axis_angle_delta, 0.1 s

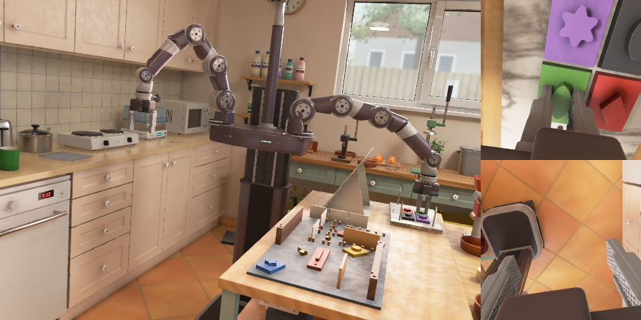R 321 -431 264, 0 0 -100, 0 -100 0, 94. L -55 722 46, 1 0 -100, 4 -100 0, 21. Base. Camera 1807 582 486, -92 -34 -18, -36 93 10

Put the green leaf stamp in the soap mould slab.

right position: 0.0 0.0 0.0; rotation: 0.18 0.98 0.03 0.1
left position: 0.0 -0.1 -0.2; rotation: 0.04 -0.70 0.71 0.1; gripper: 0.0
base: 0.0 0.0 0.0
